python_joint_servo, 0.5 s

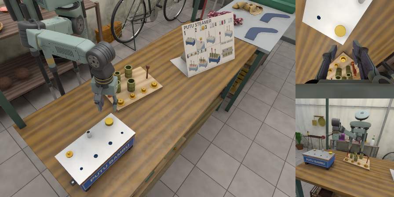R joints 60 110 -89 72 -71 98 71, 777 -226 176, 0 0 -100, -85 -53 0, 45. Torso joints 618. Base. Camera 1187 -515 781, -39 53 -75, 76 65 7
arm.servo_j([1.048, 1.927, -1.546, 1.253, -1.238, 1.706, 1.245])
arm.gripper.move(0.045)
torso.move(0.618)
base.move(0.000, 0.000, 0.000)

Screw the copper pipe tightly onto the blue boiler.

arm.servo_j([1.112, 1.923, -1.483, 1.403, -1.238, 1.712, 0.971])
